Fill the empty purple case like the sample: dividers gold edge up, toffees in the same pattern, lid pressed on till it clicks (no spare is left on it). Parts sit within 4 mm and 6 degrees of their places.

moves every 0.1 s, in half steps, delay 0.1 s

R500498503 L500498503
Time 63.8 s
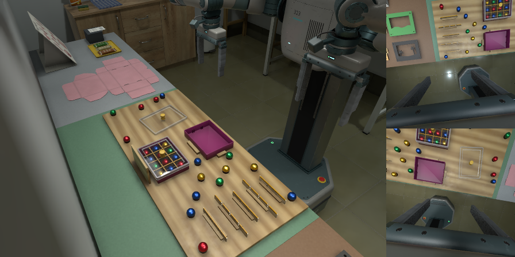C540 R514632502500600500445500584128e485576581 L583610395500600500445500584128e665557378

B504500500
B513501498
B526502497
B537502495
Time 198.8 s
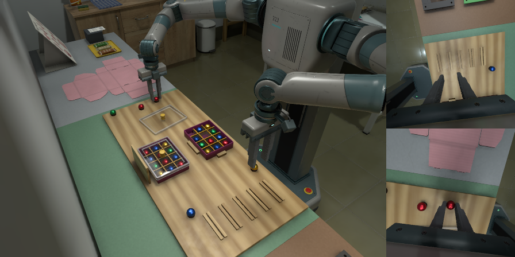C540 R447688533500600500585500553028e474605613 L545653389500600500415500447042e622570356

R506452494
R519428477
R539418454
R560432427e470480443
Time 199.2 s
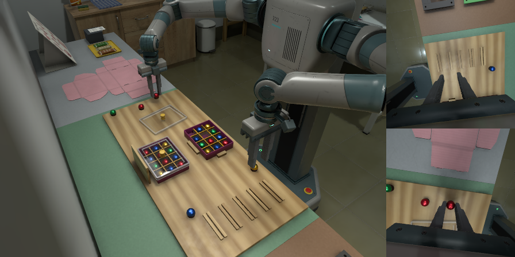C540 R449680532500600500585501553028e473603613 L545653389500600500415500447042e622570356

R576454406
R584478397
R589490393
R589496393
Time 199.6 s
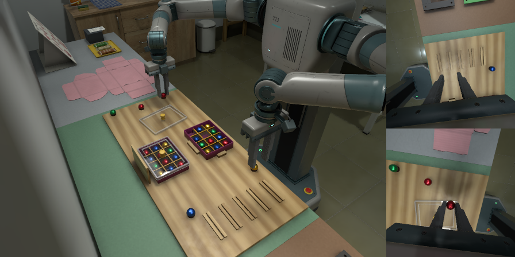C540 R461673516500600500585500553028e468601603 L545653389500600500415500447042e622570356

R590498391
R590498391
R590498391e479512368
R590498391
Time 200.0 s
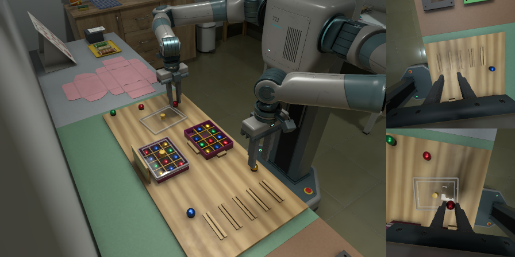C540 R476673498500600500585500553028e463604584 L545653389500600500415500447042e622570356

R590498391
R589500393
R589500393
R589504393
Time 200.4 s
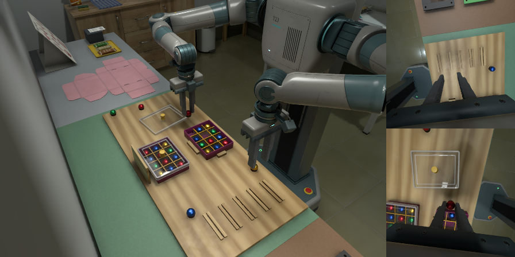C540 R491673479500600500585500553028e461606561 L545653389500600500415500447042e622570356

R586512398
R570536419
R550558444
R528560470
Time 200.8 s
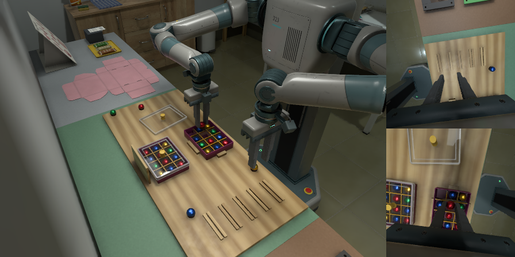C540 R505677463500600501585500553028e465610539 L545653389500600500415500447042e622570356

R512550489
hold
R502512501
hold
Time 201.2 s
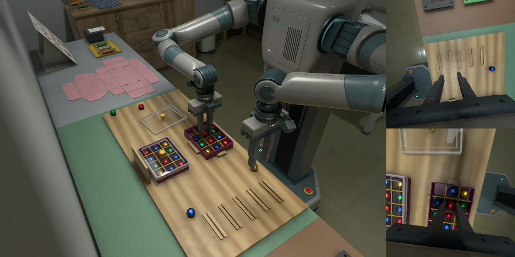C540 R507685460500600500585500553028e467616535 L545653389500600500415500447042e622570356

hold
R501498503
hold
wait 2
R500498504
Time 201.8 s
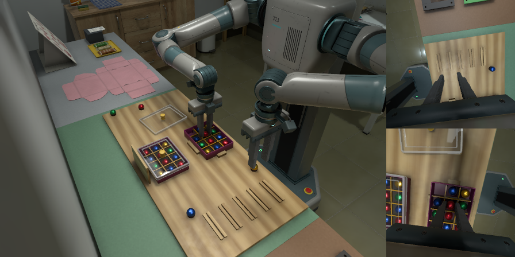C540 R507685460500600500585500553028e467616535 L545653389500600500415500447042e622570356

hold
hold
hold
R501498503500500500514
hold
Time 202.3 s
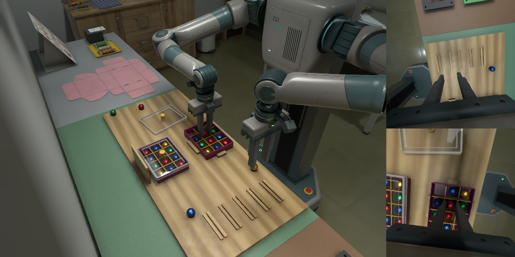C540 R507685460500600500585500553028e467616535 L545653389500600500415500447042e622570356

hold
hold
R499496502
R497478505
R488460511
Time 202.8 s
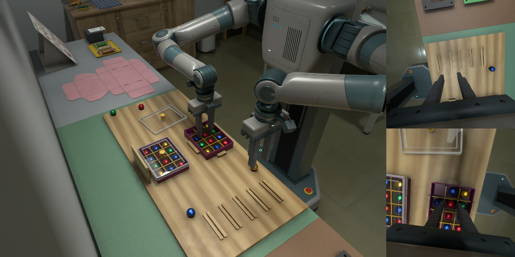C540 R507685460500600500585500553042e467616535 L545653389500600500415500447042e622570356

R460452534
R430458558e476458572
R406472578e474468604
R394484585e480474610
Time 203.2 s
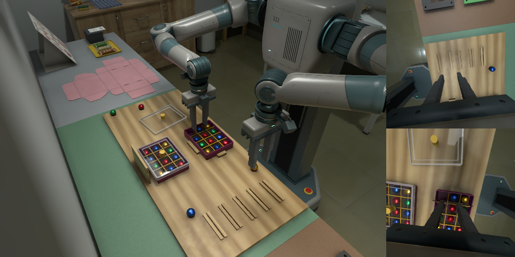C540 R499678466500600500585500553042e464611541 L545653389500600500415500447042e622570356

R392494588
R391496587
R391498587
R391498587
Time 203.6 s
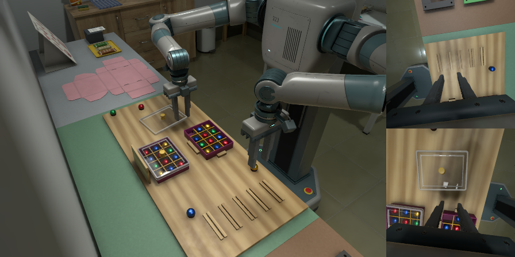C540 R481676480500600500585500553042e461607561 L545653389500600500415500447042e622570356

R391498587
R392498588
R392498588
R392500588
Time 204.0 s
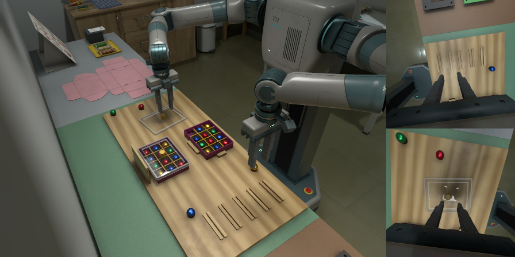C540 R462676494500600500585500553042e462605578 L545653389500600500415500447042e622570356

R391500587e511482564
R391500587
R392506585
R401516582
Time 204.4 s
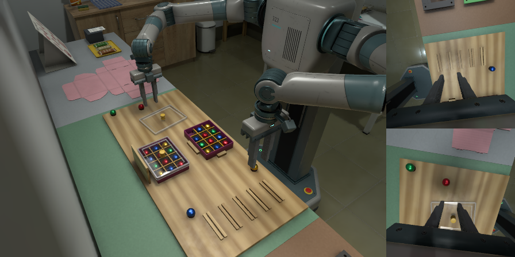C540 R443677509500600500585500553042e464603590 L545653389500600500415500447042e622570356

R428532561
R456538536
R480530516
R494516506
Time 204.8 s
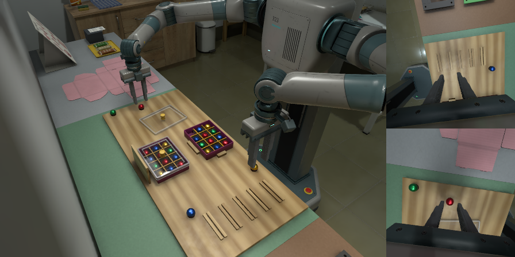C540 R431682518501600500585500553042e466603595 L545653389500600500415500447042e622570356

hold
hold
hold
hold
hold
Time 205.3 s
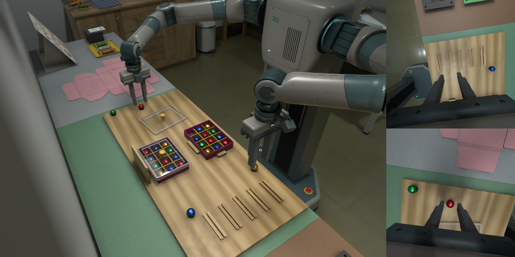C540 R430683518500600500585500553042e466604595 L545653389500600500415500447042e622570356

R503498499
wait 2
R504516498
R502532497
R502532497
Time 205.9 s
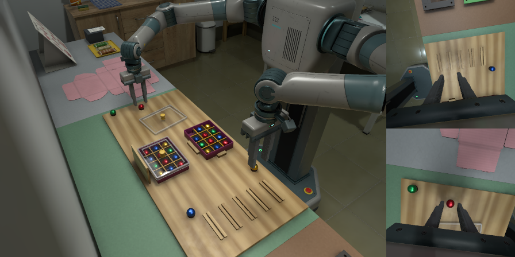C540 R431685518500600500585500553042e466605595 L545653389500600500415500447042e622570356

R501518498
hold
hold
hold
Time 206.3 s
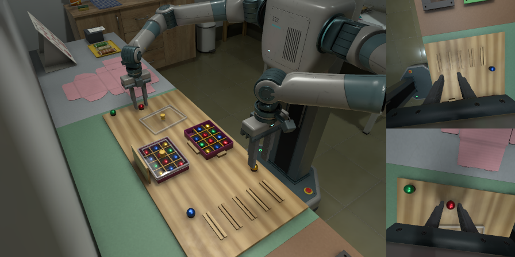C540 R431688518500600500585500553042e466607594 L545653389500600500415500447042e622570356

R502498501500500500481
hold
hold
hold
R502486501500500500494
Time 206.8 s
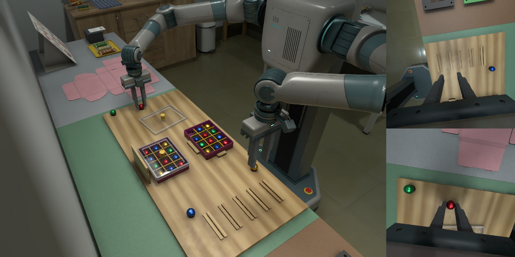C540 R431688518500600500585500553027e466607594 L545653389500600500415500447042e622570356

R503466499
R514442490
R533420474
R556422453
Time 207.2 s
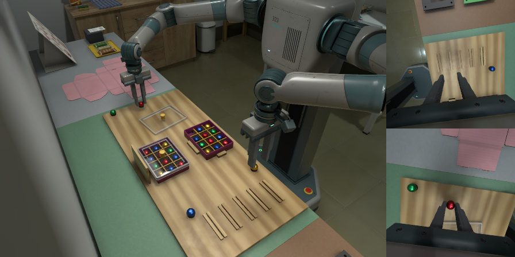C540 R432683517500600500585500553027e466605595 L545653389500600500415500447042e622570356

R579440432
R595466418
R602484410e483500433
R604494410e484502421
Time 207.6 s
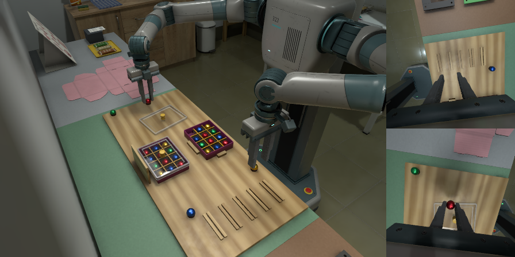C540 R444673505499600500585500553027e464602590 L545653389500600500415500447042e622570356

R604498410
R604498410
R603498412
R603498412
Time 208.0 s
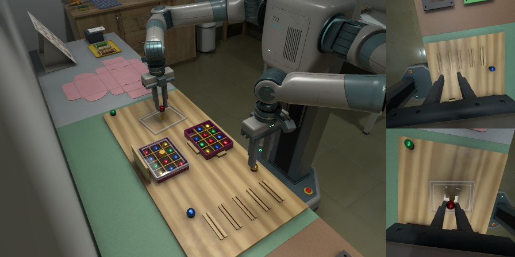C540 R462673490500600500585500553027e461602577 L545653389500600500415500447042e622570356

R602498410
R604500410
R604504410
R594518420
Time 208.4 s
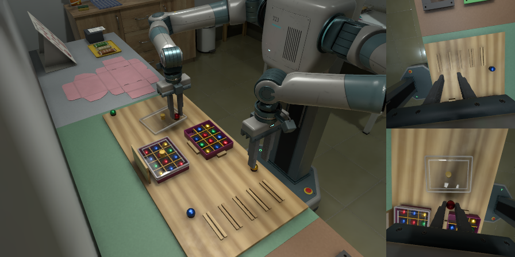C540 R479673475500600500585500553027e461605560 L545653389500600500415500447042e622570356

R577538435
R553550458
R527548479
R510534495
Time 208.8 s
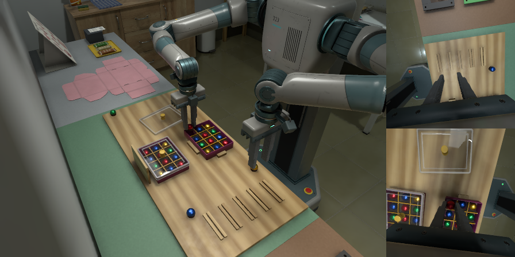C540 R491679464500600501585500553027e463610544 L545653389500600500415500447042e622570356

hold
R502506501
hold
hold
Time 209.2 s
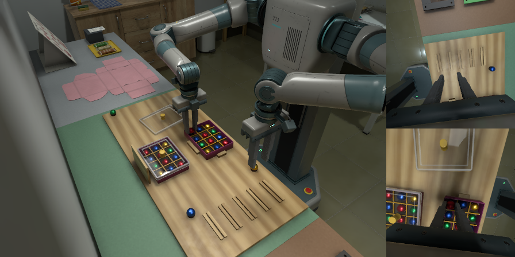C540 R492683463500600500585500553027e464613544 L545653389500600500415500447042e622570356

R501498503
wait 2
R500498504
R500498504
R500498504
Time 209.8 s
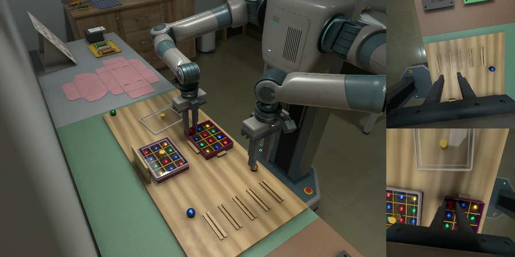C540 R492683463500600500585500553027e464613543 L545653389500600500415500447042e622570356

hold
hold
hold
R501498503
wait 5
R501498503500500500515
hold
hold
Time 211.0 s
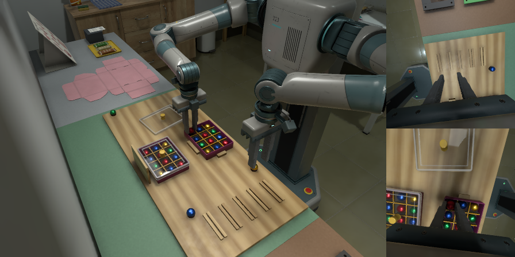C540 R492683464500600500585500553038e464613544 L545653389500600500415500447042e622570356

hold
R500490504
R496474507
R478464524500498500500e489470524
R453464548500494500500
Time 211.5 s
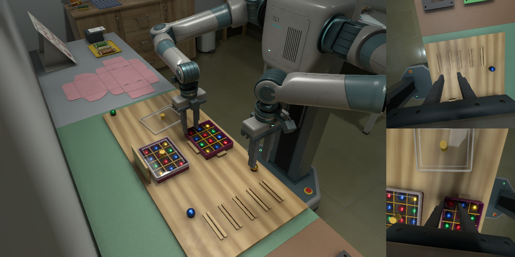C540 R492682464500600500585500553042e464612544 L545653389500600500415500447042e622570356

R429474571500492500500
R415484586500490500500
R411492593500490500500
R411496593500488500500
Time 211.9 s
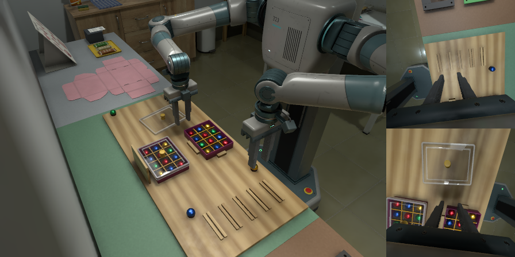C540 R482677473500600500583500556042e461607556 L545653389500600500415500447042e622570356

R410502590500490500500
R412508586500490500500
R427518574500492500500
R451528552500494500500
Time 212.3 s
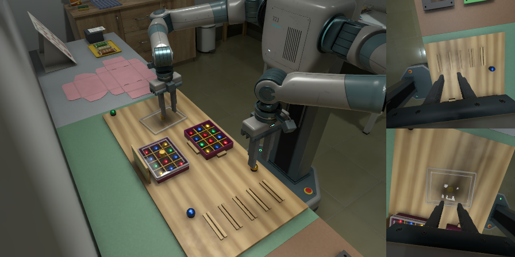C540 R466677488500600500579500561042e461605573 L545653389500600500415500447042e622570356

R475528529
hold
R497506505501498503500
hold
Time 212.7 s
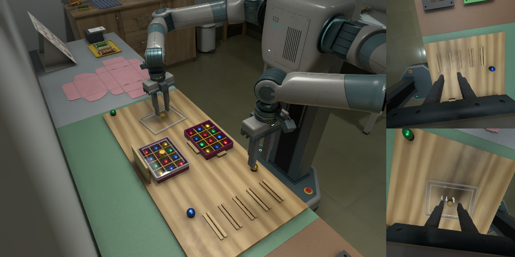C540 R459681495501600500577500563042e462606580 L545653389500600500415500447042e622570356

hold
R502498501500500500500
R502502501
R503524499
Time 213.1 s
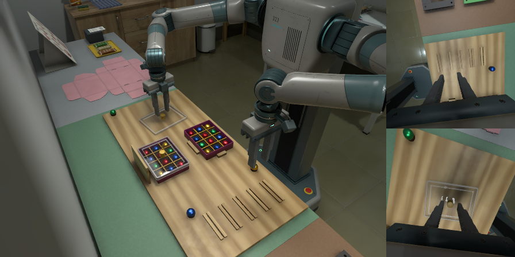C540 R459682495500600500577500564042e462606580 L545653389500600500415500447042e622570356

R501544498
R501542498
R500524500
hold
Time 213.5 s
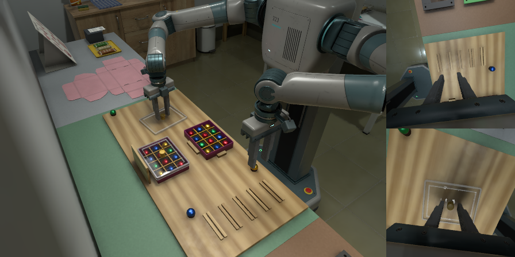C540 R459688494500600500577500564042e463609579 L545653389500600500415500447042e622570356

hold
hold
R502498501500500500460
R502498501500500500460
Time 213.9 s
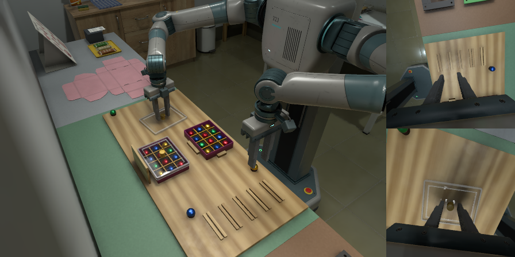C540 R459688495500600500577500564040e463610579 L545653389500600500415500447042e622570356

R502498501500500500475
hold
R502494501
R502476501500496500500
R503456499500490500500
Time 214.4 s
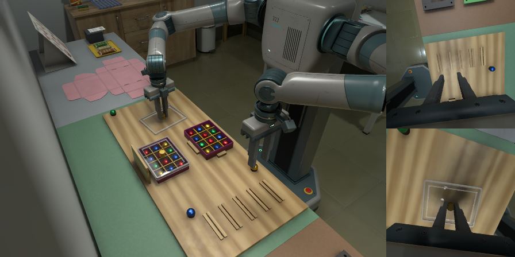C540 R459688495500600500577500564021e463610579 L545653389500600500415500447042e622570356

R509436494500478500500
R521428485500466500500e491458485
R537434471500456500500
R552448462500452500500
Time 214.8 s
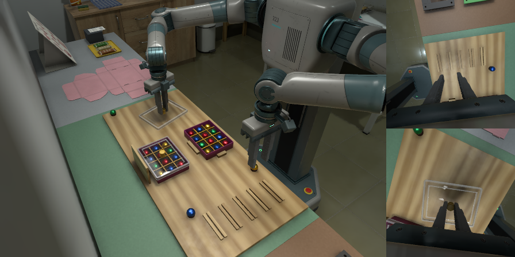C540 R461678493500600500567500574021e462605578 L545653389500600500415500447042e622570356

R562466454501450498500
R567478450500450500500
R568490448500452500500
R571496448500452500500
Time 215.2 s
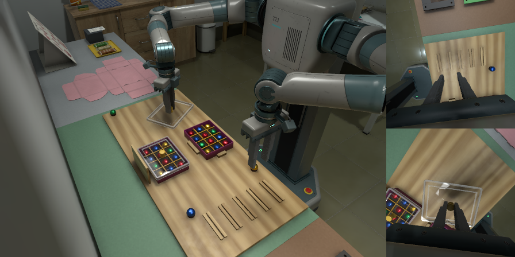C540 R471672485500600500543500590021e461602571 L545653389500600500415500447042e622570356

R571498448501452498500
R571498448499450497500
R569496447498450499500
R569496447498452499500
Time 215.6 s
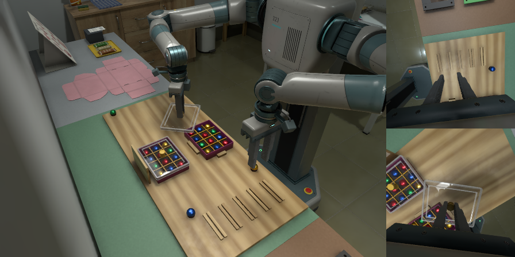C540 R483672476500600501516499599021e461602559 L545653389500600500415500447042e622570356

R571498448500452500500
R571498448500452500500
R570500450500452500500
R568502448498452499500
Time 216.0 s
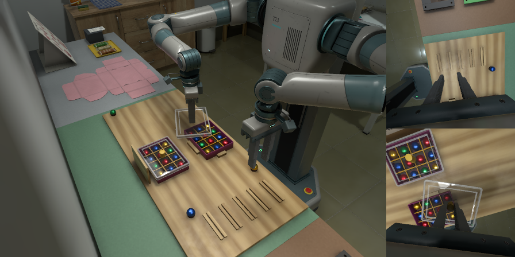C540 R495672467500600501487499599021e462603546 L545653389500600500415500447042e622570356

R568508448498452499500
R566514452498452499500
R552526462497456501500
R538534474499464502500
